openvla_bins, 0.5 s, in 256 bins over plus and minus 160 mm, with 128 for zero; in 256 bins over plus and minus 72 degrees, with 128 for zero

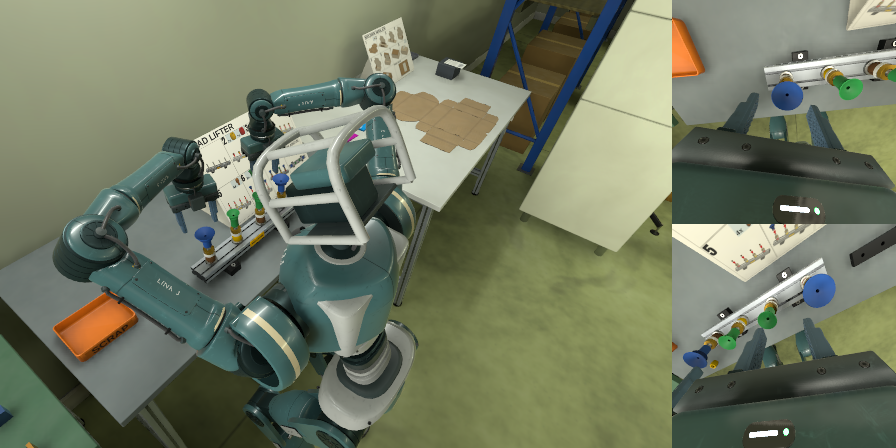R -201 -148 1087, -7 70 71, 79 -40 47, 53. L -346 -5 963, -7 70 71, 82 -36 44, 68. Base. Camera 1734, 7 -70 -71

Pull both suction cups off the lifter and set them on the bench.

110 155 134 128 134 134 120 131 133 135 127 130 131 157 128 128 128
